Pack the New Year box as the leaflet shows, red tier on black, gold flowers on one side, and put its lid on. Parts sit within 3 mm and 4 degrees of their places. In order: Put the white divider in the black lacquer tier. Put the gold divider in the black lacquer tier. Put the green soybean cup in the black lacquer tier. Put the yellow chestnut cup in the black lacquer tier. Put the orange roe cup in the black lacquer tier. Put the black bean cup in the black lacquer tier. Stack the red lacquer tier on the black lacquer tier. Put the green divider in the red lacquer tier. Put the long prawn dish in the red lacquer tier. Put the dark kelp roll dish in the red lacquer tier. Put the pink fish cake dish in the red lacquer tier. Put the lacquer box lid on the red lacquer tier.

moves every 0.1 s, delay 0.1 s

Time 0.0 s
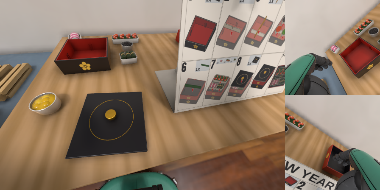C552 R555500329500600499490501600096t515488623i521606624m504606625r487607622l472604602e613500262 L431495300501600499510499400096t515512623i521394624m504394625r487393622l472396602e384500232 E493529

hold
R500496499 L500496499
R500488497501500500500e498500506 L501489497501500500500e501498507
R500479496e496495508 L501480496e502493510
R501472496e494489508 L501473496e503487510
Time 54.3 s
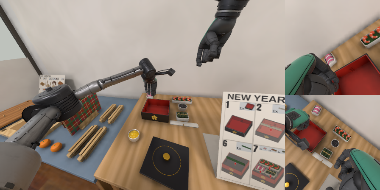C529 R555522337475586455515549586027t516518607i516576608m506543574r490540566l479539560e571507263 L515566378500600506480506402000t515458624i521448625m504451625r488449622l472447609e435534315 E523519

L539507470
L538524471500502500500e521506503
L536537471500502500500i499504499e520510502
L535538472
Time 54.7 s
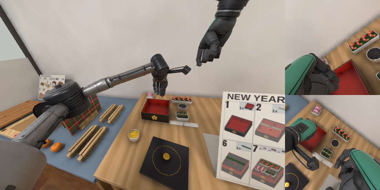C529 R555522337475586455515549586027t516518607i516576608m506543574r490540566l479539560e571507263 L530570367500600506477506403000t515457624i522448626m504450625r488449622l472447609e443536316 E523519

L535539472500502500500t500497499i500503499
L535539473i500503499
L533538474
L530535476500501499500
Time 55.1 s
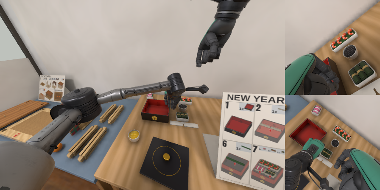C529 R555522337475586455515549586027t516518607i516576608m506543574r490540566l479539560e571507263 L542584357500600506475506403000t515458624i522448626m504450625r488449622l472447609e451541317 E523519

L524526481e519510498
L516518487e514505498
L508508493501501500500
hold
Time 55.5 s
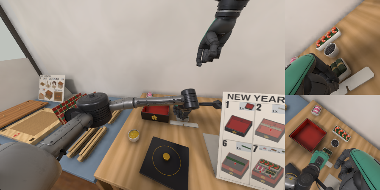C529 R555522337475586455515549586027t516518607i516576608m506543574r490540566l479539560e571507263 L552595349501600506475506403000t515458624i521448626m504450625r488449622l472447609e460546315 E523519

hold
hold
hold
hold
hold
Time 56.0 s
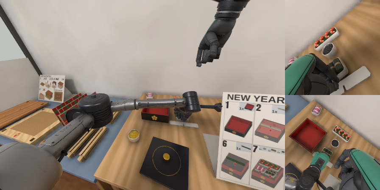C529 R555522337475586455515549586027t516518607i516576608m506543574r490540566l479539560e571507263 L552596349501600506474506404000t515458624i521448626m504450625r488449622l472447609e460546316 E523519

hold
L500500500i499504499
hold
Lm501500500
Lt501497499i500503499
hold
Lm500501500
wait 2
Lt500497499
hold
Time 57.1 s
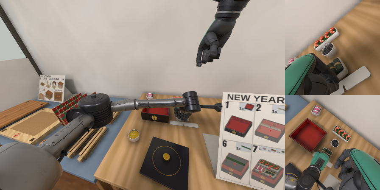C529 R555522337475586455515549586027t516518607i516576608m506543574r490540566l479539560e571507263 L552596349501600506474506404000t515458624i521448626m504450626r488449622l472447609e460546315 E523519

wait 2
L500500500
L499506501499500500500
L499513501499499500500
L499516501
L500514500
L500509500
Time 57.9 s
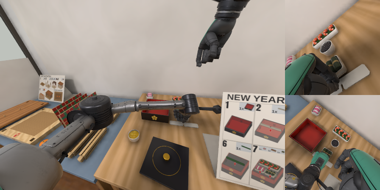C529 R555522337475586455515549586027t516518607i516576608m506543574r490540566l479539560e571507263 L552601349500600505475505403000t515458624i521448626m504450626r488449622l472447609e460549315 E523519

hold
hold
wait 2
L500501500
L500502500
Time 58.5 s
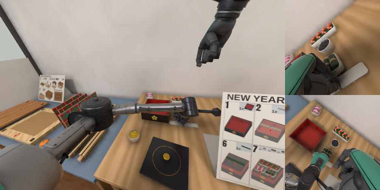C529 R555522337475586455515549586027t516518607i516576608m506543574r490540566l479539560e571507263 L552602349501600505475505403000t515458624i521448626m504451625r488449622l472447609e460549315 E523519

L500503499
L500503499
L500504500
L500504500
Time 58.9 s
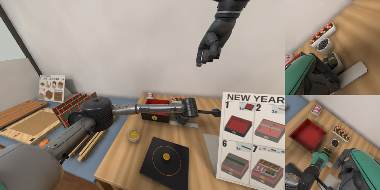C529 R555522337475586455515549586027t516518607i516576608m506543574r490540566l479539560e571507263 L552603349501600505475505403000t515458624i521448626m504451625r488449622l472447609e460550315 E523519

L500500500t501495498m500500499
Lt501491497i499506498m500501499
Lt502486495i499509497m500503498
Lt502485494i499509496m500503498
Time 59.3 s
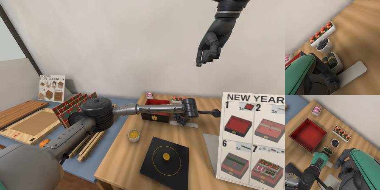C529 R555522337475586455515549586027t516518607i516576608m506543574r490540566l479539560e571507263 L552604349501600505475505403000t515457624i521448626m504450625r488449622l472447609e460550315 E523519

Lt501489496i500508497m500503499
Li500507497
Lt501491496m500502499
L500500500501500500500t500499499i499502499m500500499
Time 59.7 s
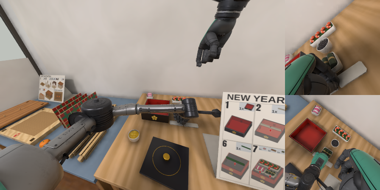C529 R555522337475586455515549586027t516518607i516576608m506543574r490540566l479539560e571507263 L552604349501600505475505403000t515456624i523449626m504450625r488449622l472447609e460550315 E523519

L500501500t500500499
L498502496501502500500t500499499
L496502491500503500500t501493498i499505499m500502500
L494503487500503500500t502486495i499508497m500503499
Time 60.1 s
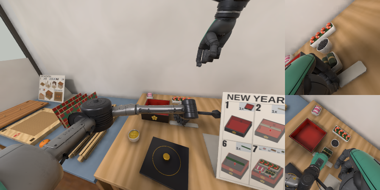C529 R555522337475586455515549586027t516518607i516576608m506543574r490540566l479539560e571507263 L552604348501600507473507404000t514457623i522448626m504450625r488449622l472447609e459550315 E523519

L494503486499503501500t502484494i499510496m500504498
L494503486499504501500
L494503485499504501500
L494502486500504500500t502486495i498511496
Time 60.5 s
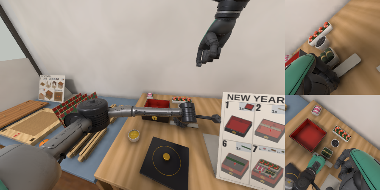C529 R555522337475586455515549586027t516518607i516576608m506543574r490540566l479539560e571507263 L549604342501600506468506405000t514454623i523448626m503450625r488449622l472447609e455551315 E523519

L494500486500503500500
L495501486500503500500t502489495i498509496
L495502486499503500500t501500499i498503498m501501500
L495502487499504500500t500502500i499502499m501500500
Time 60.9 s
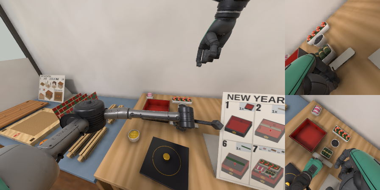C529 R555522337475586455515549586027t516518607i516576608m506543574r490540566l479539560e571507263 L547605337501600507464507407000t514455623i522448626m504450625r488449622l472447609e452552316 E523519

L494503487499504501500t500500499
L495503491t500497499i499504499m500501500
Lt501490497i499508497m500503499
L499503498t502485495i498512496m500505498
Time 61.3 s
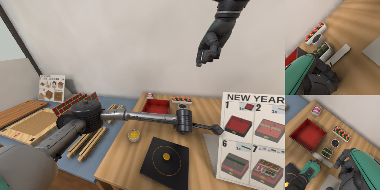C529 R555522337475586455515549586027t516518607i516576608m506543574r490540566l479539560e571507263 L546605334502600507461507408000t515456623i522447626m504450625r488449622l472447609e450552316 E523519

hold
hold
Lt502493498i499509497m500503499
Lt502494498i499508497m500502499
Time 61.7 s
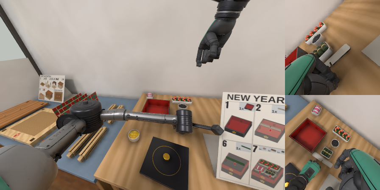C529 R555522337475586455515549586027t516518607i516576608m506543574r490540566l479539560e571507263 L546605334501600506461506408000t514454623i522448626m504450625r488449622l472447609e450552316 E523519

Lt501495498i499507498
L500495500500500500500
L500487500t502494498
L501473501t502492498i499506498m501502499
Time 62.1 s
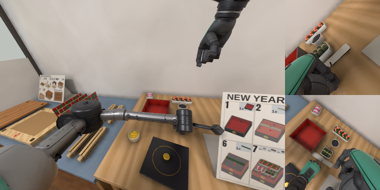C529 R555522337475586455515549586027t516518607i516576608m506543574r490540566l479539560e571507263 L546603334501600506461506408000t514456624i521449626m503450625r488449622l472447609e450551316 E523519

L502460502
L505456506500502501500
L509465511501505502500t502495498i499505498m500502499e508481502
L510479513502509504500
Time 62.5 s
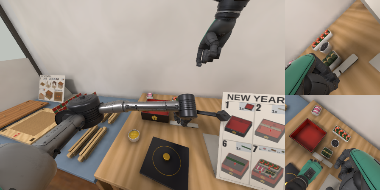C529 R555522337475586455515549586027t516518607i516576608m506543574r490540566l479539560e571507263 L548588336500600507458506409000t514455624i521448626m504450625r488449622l472447609e451545317 E523519

L509489513503513506500
L508495511504516508500t502496499i500503499m500501499
L509498510504518508500t501499500i500501500m500500499
L510500510504518508500m500499500
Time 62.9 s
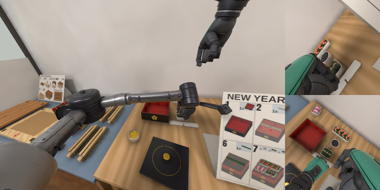C529 R555522337475586455515549586027t516518607i516576608m506543574r490540566l479539560e571507263 L551585341493599512440505420000t514457624i521449626m504450625r488449622l472447609e454542316 E523519

L510501512504518507500t501499499m501500500
L510503513504518507500i500502499m500501500
L511505514504518507500t501499499i500502499
L511505515504518508500t500498499
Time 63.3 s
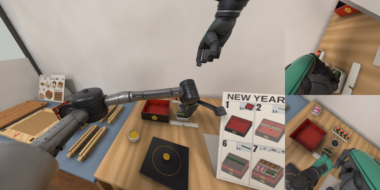C529 R555522337475586455515549586027t516518607i516576608m506543574r490540566l479539560e571507263 L555586346487597520422502438000t514458624i521450626m504450625r488449622l472447609e457541316 E523519

L512505515504518508500
L511505513504518508500e513496498
L510506511504517507500
L509505509504517507500
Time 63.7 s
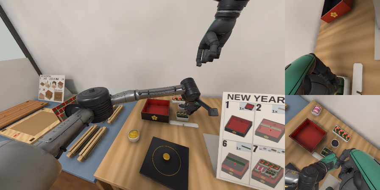C529 R555522337475586455515549586027t516518607i516576608m506543574r490540566l479539560e571507263 L559588352482594529409495459000t513458624i521450625m504450625r488449622l472447609e462540315 E523519

L508506506504518508500t501498499i501499500
L511510505504518507500
L517517503505518506500
L519521501506516504500t500497499
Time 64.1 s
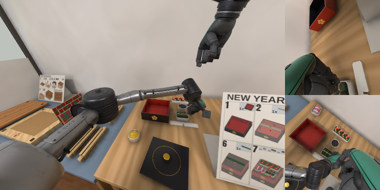C529 R555522337475586455515549586027t516518607i516576608m506543574r490540566l479539560e571507263 L564592355481590538402487482000t514458623i522450625m504450625r488449622l472447609e468542314 E523519

L516519497506514503500
L510513496504509501500
L504506496502505500500
hold
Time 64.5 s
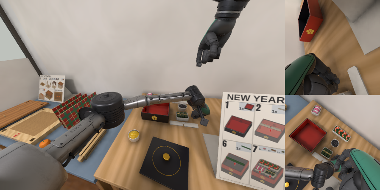C529 R555522337475586455515549586027t516518607i516576608m506543574r490540566l479539560e571507263 L569598354485588546401486495000t514458623i522450625m504450625r488449622l472447609e471545313 E523519

L500499500500500500500
hold
hold
L501505499t500498499
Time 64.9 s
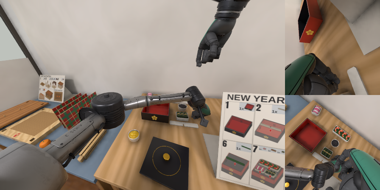C529 R555522337475586455515549586027t516518607i516576608m506543574r490540566l479539560e571507263 L569598354485588546401485495000t514458623i522450625m504450625r488449622l472447609e471545313 E523519

L503510498500500499500
L502514498
L501512500
L500508500
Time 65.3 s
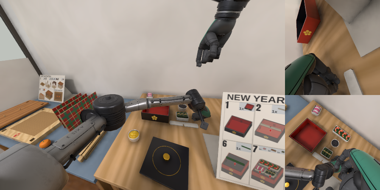C529 R555522337475586455515549586027t516518607i516576608m506543574r490540566l479539560e571507263 L570603354485588546401486495000t514458623i522451625m504450625r488449622l472447609e472547312 E523519

hold
hold
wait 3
L500501500
L500502500
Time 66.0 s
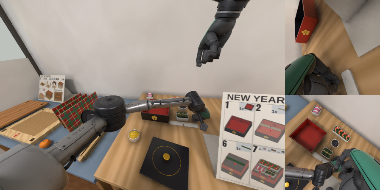C529 R555522337475586455515549586027t516518607i516576608m506543574r490540566l479539560e571507263 L570603354486588546401486495000t514458623i522451625m504450625r488449622l472447609e472548312 E523519

L500503500499501499500
L500503500
L500499500500500500500i501497501
hold
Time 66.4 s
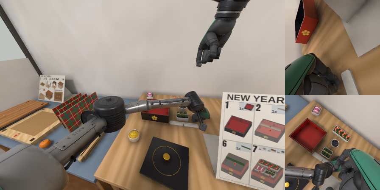C529 R555522337475586455515549586027t516518607i516576608m506543574r490540566l479539560e571507263 L570604354487588545401487496000t513459623i522452625m504450625r488449622l472447609e472548312 E523519

Lt500498499
Li500498500
Lt500498499
hold
L499500499
L500501497
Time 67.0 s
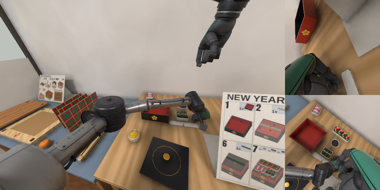C529 R555522337475586455515549586027t516518607i516576608m506543574r490540566l479539560e571507263 L570604354486588546401487495000t513458623i522451625m504450625r488449622l472447609e472548312 E523519

L500501495
L500501491499501500500
L498501489
L498501487
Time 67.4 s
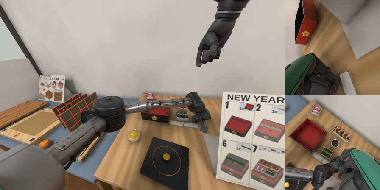C529 R555522337475586455515549586027t516518607i516576608m506543574r490540566l479539560e571507263 L570604351487588545401487496000t513459623i522451625m504450625r488449622l472447609e471548313 E523519

L497501485
L496501484
L495501485t500498499
L494501485
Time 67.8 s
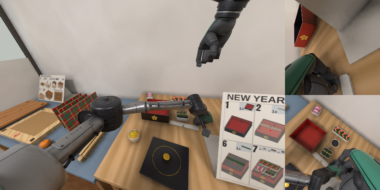C529 R555522337475586455515549586027t516518607i516576608m506543574r490540566l479539560e571507263 L569604346487588545401487496000t513459623i522451625m504450625r488449622l472447609e468548313 E523519

L494501485
L493501486
L492501487
L491501487e491497502
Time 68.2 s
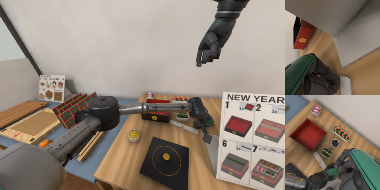C529 R555522337475586455515549586027t516518607i516576608m506543574r490540566l479539560e571507263 L567604340487588545401487496000t513459623i522451625m504450625r488449622l472447609e465548314 E523519

L490501488
L489501488
L491501491
L494501495
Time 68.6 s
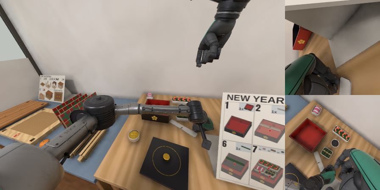C529 R555522338475586455515549586027t516518607i516576608m506543574r490540566l479539560e571507263 L563604336487588545401487496000t513459623i522451625m504450625r488449622l472447609e462548315 E523519

hold
hold
hold
Rt500501500i500499500 L500491500
L499480500i501495501
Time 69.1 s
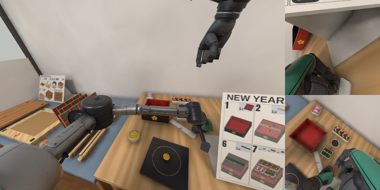C529 R555522338475586455515549586027t516518607i516576608m506543574r490540566l479539560e571507263 L562604335487588545401487496000t513459623i522451625m504450625r488449622l472447609e461548315 E523519

L495468501501500498500t500502500i501492502m500497500r500496500l500497501
L489467502502499496500t500511501i502486502m500493501r500490500l499493500
L484472502503499490500t500516501i501482501m500488501l500487500
L481478501505498485500i501485501m500489500r500489500e461499502
